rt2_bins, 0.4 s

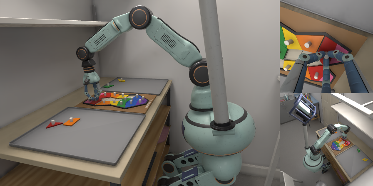R 528 29 41, -10 0 -99, 97 -22 -10, 8, tips 0 -12 145, 10 6 145, -11 6 145. Base. Camera -13 917 404, 28 -90 -33, -96 -28 -4

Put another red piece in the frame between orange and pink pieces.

0 127 128 125 128 110 128 255 128 118 134 141 136 137 115 136 137 128 128 128
